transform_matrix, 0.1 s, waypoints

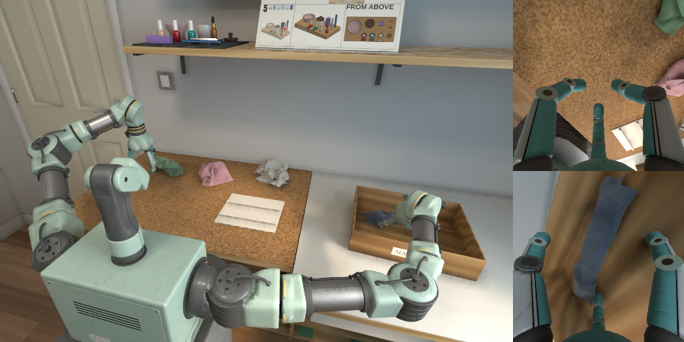R 571 -665 48, 72 -7 -69, -69 7 -72, 142, tips 0 -82 147, 72 40 147, -71 40 147. L 510 296 150, 9 0 -100, 100 4 9, 44, tips 0 30 146, 26 -15 147, -26 -15 147. Base. Camera -332 -365 666, 85 22 -47, 25 -97 1
right matrix: -0.100 -0.691 0.716 0.571 -0.995 0.070 -0.071 -0.665 -0.001 -0.719 -0.695 0.048; gripper: 0.142; thumb: 0.000 -0.082 0.147; index: 0.072 0.040 0.147; middle: -0.071 0.040 0.147
left matrix: -0.037 0.996 0.087 0.510 0.999 0.037 -0.003 0.296 -0.006 0.087 -0.996 0.150; gripper: 0.044; thumb: 0.000 0.030 0.146; index: 0.026 -0.015 0.147; middle: -0.026 -0.015 0.147
base: 0.000 0.000 0.000

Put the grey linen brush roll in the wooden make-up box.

right matrix: -0.100 -0.686 0.721 0.576 -0.995 0.067 -0.074 -0.665 0.002 -0.724 -0.689 0.048; index: 0.071 0.042 0.147; middle: -0.071 0.041 0.147
left matrix: -0.041 0.996 0.081 0.510 0.999 0.040 0.003 0.296 0.000 0.082 -0.997 0.150; thumb: 0.000 0.031 0.147
